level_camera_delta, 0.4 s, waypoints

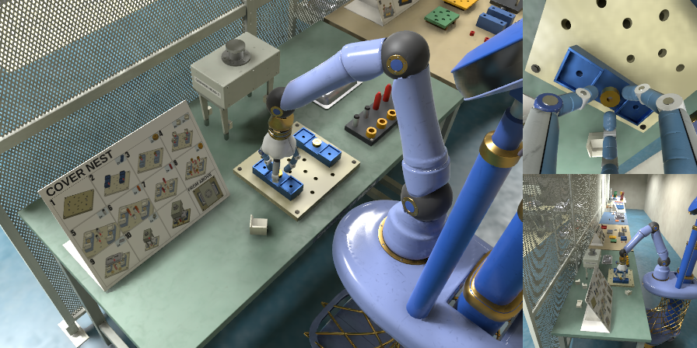R 48 1078 926, -1 100 0, 77 1 -64, 35, tips 0 -25 147, 22 13 146, -22 13 146. Base. Camera 1146, 0 76 65, 100 0 0

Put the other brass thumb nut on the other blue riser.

R500507500500472501501t500499500i500500500m500500500 B500500500
